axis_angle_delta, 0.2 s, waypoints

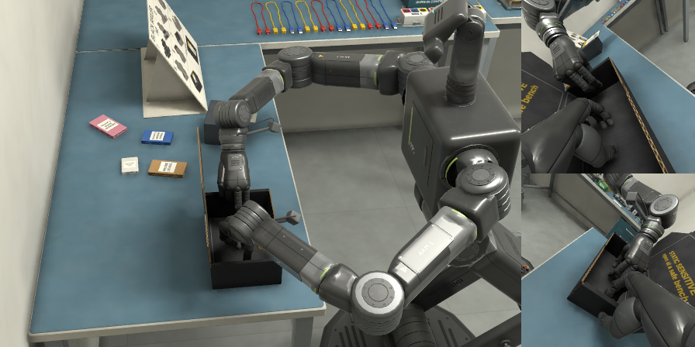R 497 -45 44, 2 2 -100, 3 100 2, 13, tips 16 30 123, 23 58 124, 6 58 123, -10 43 53, -22 41 51. L 501 89 17, 0 0 -100, -14 99 0, 31, tips 13 -23 124, 24 -68 125, 6 -70 125, -10 -40 66, -22 -40 59. Base. Camera 615 1183 1175, -10 -76 -64, -99 12 1

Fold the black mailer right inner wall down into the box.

right position: -0.2 -0.4 0.4; rotation: -0.51 0.84 -0.18 2.7; gripper: 2.6; thumb: 0.0 -0.6 0.1; index: 0.1 0.9 0.1; middle: 0.0 0.9 0.1; ring: 0.0 -0.2 0.7; little: 0.1 -0.2 0.5
left position: 0.1 0.2 -1.0; rotation: 0.63 0.71 0.30 0.4; gripper: 3.2; thumb: 0.4 0.1 0.1; index: 0.0 -0.1 0.0; middle: 0.0 0.0 0.0; ring: 0.0 0.0 0.1; little: 0.0 0.0 0.0
base: 0.0 0.0 0.0
